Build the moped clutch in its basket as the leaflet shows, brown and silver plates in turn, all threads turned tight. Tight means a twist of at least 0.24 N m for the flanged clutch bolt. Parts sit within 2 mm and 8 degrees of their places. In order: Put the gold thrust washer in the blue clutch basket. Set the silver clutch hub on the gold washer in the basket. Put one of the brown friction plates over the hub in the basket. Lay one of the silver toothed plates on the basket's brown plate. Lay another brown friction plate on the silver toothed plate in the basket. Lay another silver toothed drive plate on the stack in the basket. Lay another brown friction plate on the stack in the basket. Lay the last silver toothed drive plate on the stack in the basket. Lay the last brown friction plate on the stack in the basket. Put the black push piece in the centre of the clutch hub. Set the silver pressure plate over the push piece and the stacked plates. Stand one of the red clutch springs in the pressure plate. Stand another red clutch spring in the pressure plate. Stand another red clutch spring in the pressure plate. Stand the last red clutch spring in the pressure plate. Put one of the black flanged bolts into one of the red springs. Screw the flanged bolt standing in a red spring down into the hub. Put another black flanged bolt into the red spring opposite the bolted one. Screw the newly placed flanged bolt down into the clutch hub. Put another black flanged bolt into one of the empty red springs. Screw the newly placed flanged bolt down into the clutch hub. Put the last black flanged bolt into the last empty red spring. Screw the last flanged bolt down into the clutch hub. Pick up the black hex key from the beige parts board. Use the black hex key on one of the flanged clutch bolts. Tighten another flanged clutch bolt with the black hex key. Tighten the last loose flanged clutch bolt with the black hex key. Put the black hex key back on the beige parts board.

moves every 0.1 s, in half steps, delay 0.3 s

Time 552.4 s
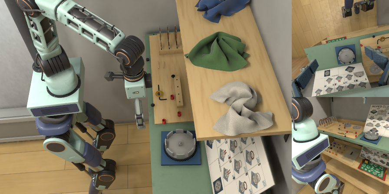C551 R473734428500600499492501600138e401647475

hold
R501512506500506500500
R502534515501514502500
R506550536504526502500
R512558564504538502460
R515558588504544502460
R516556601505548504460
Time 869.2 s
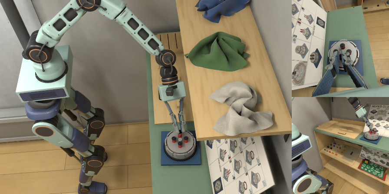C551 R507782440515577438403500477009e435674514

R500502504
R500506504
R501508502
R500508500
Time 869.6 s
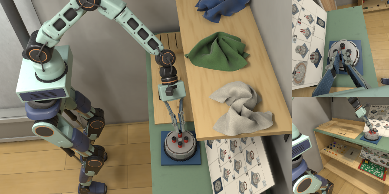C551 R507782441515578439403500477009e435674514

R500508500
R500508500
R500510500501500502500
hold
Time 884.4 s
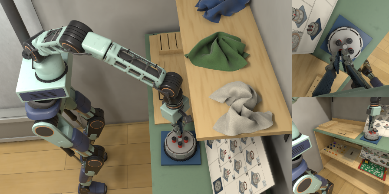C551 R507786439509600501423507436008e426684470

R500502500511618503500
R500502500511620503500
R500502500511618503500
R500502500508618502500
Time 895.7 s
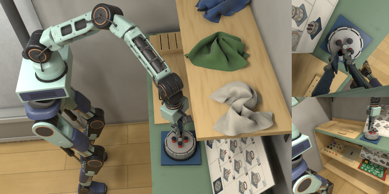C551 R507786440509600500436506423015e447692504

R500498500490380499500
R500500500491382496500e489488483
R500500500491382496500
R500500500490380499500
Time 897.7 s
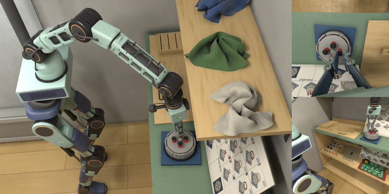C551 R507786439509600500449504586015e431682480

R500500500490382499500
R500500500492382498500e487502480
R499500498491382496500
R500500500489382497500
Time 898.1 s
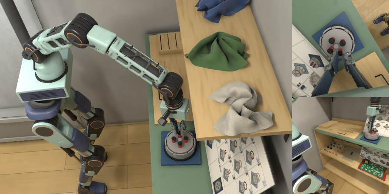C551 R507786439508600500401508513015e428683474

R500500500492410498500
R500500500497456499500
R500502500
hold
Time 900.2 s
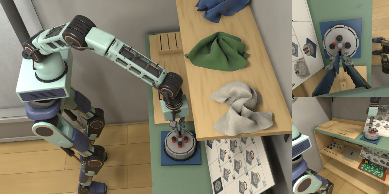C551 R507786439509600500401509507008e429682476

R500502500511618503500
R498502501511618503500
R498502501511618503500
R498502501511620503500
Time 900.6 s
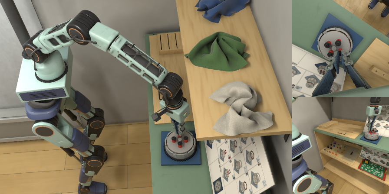C551 R507786439509600500444505582008e432682481

R498502501511618503500
R498502501511620503500
R499502503511620503500
R499502503511620503500
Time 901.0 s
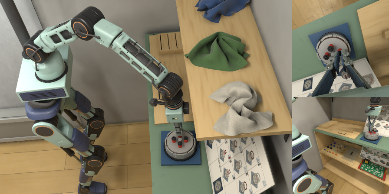C551 R507786439509600500529497596008e435682487

R499502503511616503500
R499502503511616503500
R499502503511618503500
R499502503510620501500
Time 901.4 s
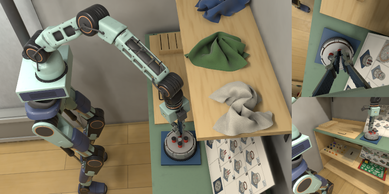C551 R507786439509600500593492537008e438684492

R501502502510620501500e517516527
R501502502510618501500
R501502502511620503500
R501502502511618503500
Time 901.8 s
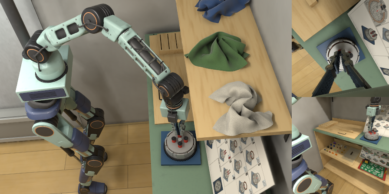C551 R507786439509600500587492451008e442686497

R501502502510618501500
R501502502510610501500
R501502502506568501500
R500502500503524501500
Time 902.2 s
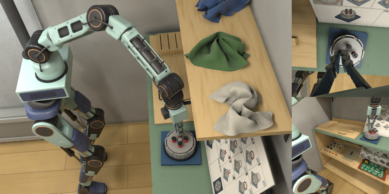C551 R507786439509600500516499401008e445690502

hold
hold
R501502502500500500510
R500502500500500500507
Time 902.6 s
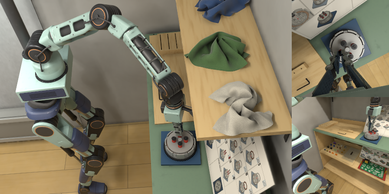C551 R507786439509600500474502403008e445691503

hold
hold
hold
R500500500
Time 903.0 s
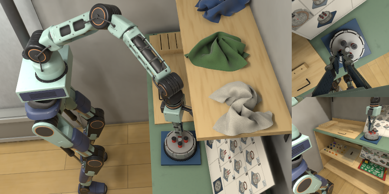C551 R507787440509600500474502404015e446691503

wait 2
R500484500500488500500
R498468504500472500500
R492462514496442498500
R488468526495416496500
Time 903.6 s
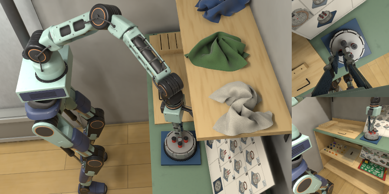C551 R507786440509600500475502403015e445690503

R485472536494400494500e471454511
R481478541494394494500
R480482548493392493500
R480484548493392493500
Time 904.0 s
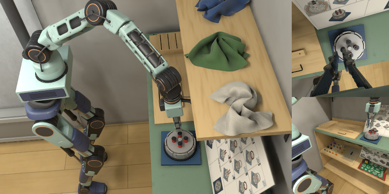C551 R505779444510599502523499403015e440681504

R480488548493394493500
R480490551492394491500
R481492552491394489500
R481492552489394490500
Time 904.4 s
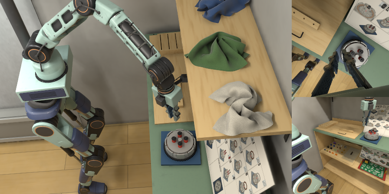C551 R501775454513599505586491450015e431671505

R481496552487394491500
R480498555487392491500
R483498556489394493500
R483502556487394494500
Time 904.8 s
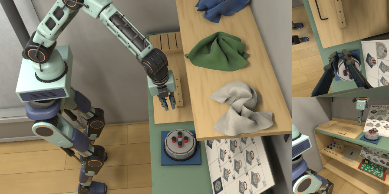C551 R497773465515599508595484528015e423663505

R483506556485394495500
R482508558485394495500
R485512559486392497500
R484516557487394499500
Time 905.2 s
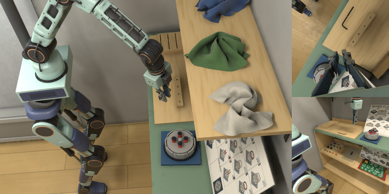C551 R494774477513599508544487589015e417659506

R486524556487394499500
R486528556488394500500
R486538556488396503500
R486546553489396505500
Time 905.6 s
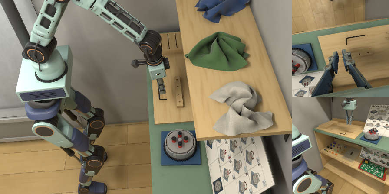C551 R491777490509599506466498594015e415658507

R488558548492400505500
R492564540496408505500
R494558525498432504500
R497544511498456501500
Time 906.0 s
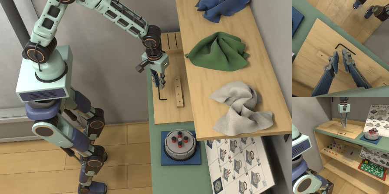C551 R488786502503600502409502542015e420661507

R498524504500480500500
hold
R500500500500500500500
hold
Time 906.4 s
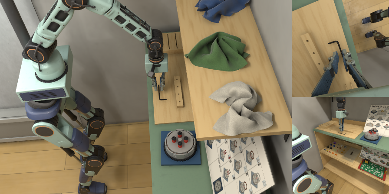C551 R487797507500600500400500498015e425665505

R500502500
R500518500
R499534498501498497500
R499538498
R499532498500500500500
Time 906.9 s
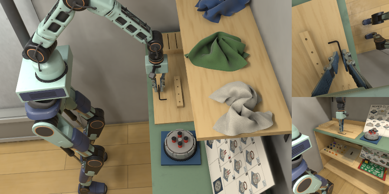C551 R487798507500600500400500497015e426666505

R500518500
hold
R500510500500500500493
hold
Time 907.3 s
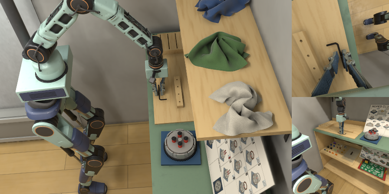C551 R487804506501600500400501496015e429669505

hold
hold
R500508500500500500497
hold
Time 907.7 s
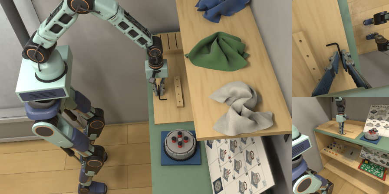C551 R487805506501600500400501496006e429669505

hold
R501482502
R500456507501500497500
R493440523502500492500
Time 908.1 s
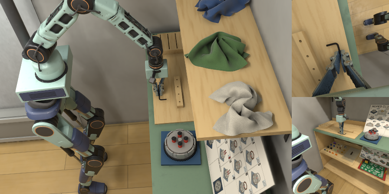C551 R487805506501600500400501496005e429669505

R488440545500500486500
R486450575500500477500
R483458601499500472500
R487468615500500477500
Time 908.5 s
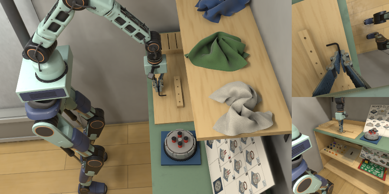C551 R486795510505600500400505496005e420661508

R496478621501500483500
R507488623501500494500
R517494624501500506500e521518563
R529502621501500516500e548536557
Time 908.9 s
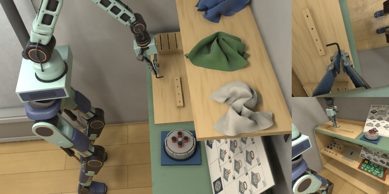C551 R484787532523597499403523496005e410654521

R537510619500500523500e569554549
R541518607501500528500e582572541
R540528586500500526500
R531534556502500518500
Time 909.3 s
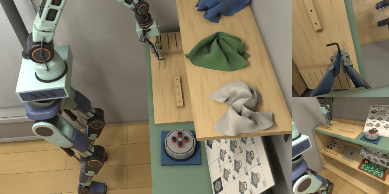C551 R489786559517599500402517496005e419661534

R518534529503500508500
R506520510
hold
hold
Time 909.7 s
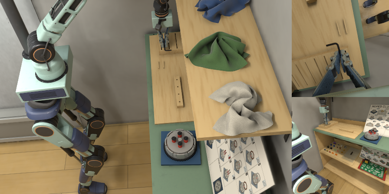C551 R497792575500600499400500497005e433676540

hold
hold
hold
R501512497
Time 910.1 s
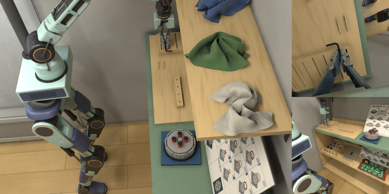C551 R498794576500600500400500497005e433676540

R501522497499498498511
R499518498
hold
hold
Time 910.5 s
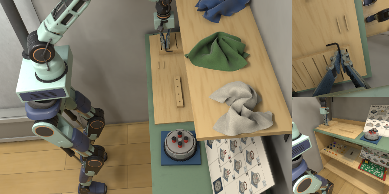C551 R498796575500600500400500497005e434677540

hold
hold
hold
hold
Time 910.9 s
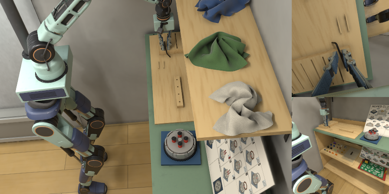C551 R498797575501600500400501496017e434677540

hold
hold
R499486498495500496500
R501470497486500492500
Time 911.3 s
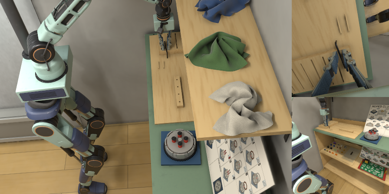C551 R498797575501600500400501496017e434677540

R503466493469500484500
R506478487453502482500
R506492487454502498500
R503506486462504515500
